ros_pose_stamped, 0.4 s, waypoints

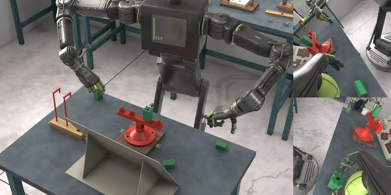R 284 -295 59, -24 11 -96, 40 92 0, 49, tips 15 14 124, 24 78 125, 6 78 126, -10 40 66, -22 39 59. L 423 336 117, -1 0 -100, 18 98 0, 75, tips 15 -2 124, 24 -92 126, 6 -92 125, -10 -40 66, -21 -39 59. Base. Camera 1808 512 1327, -74 -27 -61, -34 94 -1
right_pose: {position: {x: 0.2838, y: -0.2952, z: 0.0586}, orientation: {x: -0.203, y: -0.970, z: -0.029, w: 0.129}}
right_gripper: {position: 0.0487}
right_thumb: {thumb_x: 0.0147, thumb_y: 0.0144, thumb_z: 0.1243}
right_index: {index_x: 0.0235, index_y: 0.0779, index_z: 0.1255}
right_middle: {middle_x: 0.0065, middle_y: 0.0782, middle_z: 0.1255}
right_ring: {ring_x: -0.0099, ring_y: 0.0404, ring_z: 0.0661}
right_little: {little_x: -0.0217, little_y: 0.0395, little_z: 0.0590}
left_pose: {position: {x: 0.4232, y: 0.3357, z: 0.1171}, orientation: {x: -0.093, y: -0.996, z: -0.001, w: 0.004}}
left_gripper: {position: 0.0748}
left_thumb: {thumb_x: 0.0152, thumb_y: -0.0018, thumb_z: 0.1244}
left_index: {index_x: 0.0238, index_y: -0.0915, index_z: 0.1256}
left_middle: {middle_x: 0.0060, middle_y: -0.0916, middle_z: 0.1254}
left_ring: {ring_x: -0.0102, ring_y: -0.0401, ring_z: 0.0662}
left_little: {little_x: -0.0211, little_y: -0.0393, little_z: 0.0594}
base: {forward: 0.0000, left: 0.0000, turn_left: 0.000}

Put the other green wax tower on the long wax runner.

right_pose: {position: {x: 0.2836, y: -0.2956, z: 0.0466}, orientation: {x: -0.204, y: -0.970, z: -0.030, w: 0.128}}
right_gripper: {position: 0.0351}
right_thumb: {thumb_x: 0.0148, thumb_y: 0.0209, thumb_z: 0.1243}
right_index: {index_x: 0.0235, index_y: 0.0698, index_z: 0.1255}
right_middle: {middle_x: 0.0065, middle_y: 0.0701, middle_z: 0.1255}
right_ring: {ring_x: -0.0098, ring_y: 0.0403, ring_z: 0.0658}
right_little: {little_x: -0.0216, little_y: 0.0394, little_z: 0.0591}
left_pose: {position: {x: 0.4230, y: 0.3358, z: 0.1172}, orientation: {x: -0.093, y: -0.996, z: -0.001, w: 0.004}}
left_gripper: {position: 0.0749}
left_thumb: {thumb_x: 0.0153, thumb_y: -0.0014, thumb_z: 0.1245}
left_index: {index_x: 0.0234, index_y: -0.0921, index_z: 0.1256}
left_middle: {middle_x: 0.0059, middle_y: -0.0911, middle_z: 0.1256}
left_ring: {ring_x: -0.0102, ring_y: -0.0400, ring_z: 0.0662}
left_little: {little_x: -0.0210, little_y: -0.0394, little_z: 0.0591}
base: {forward: 0.0000, left: -0.0001, turn_left: 0.000}
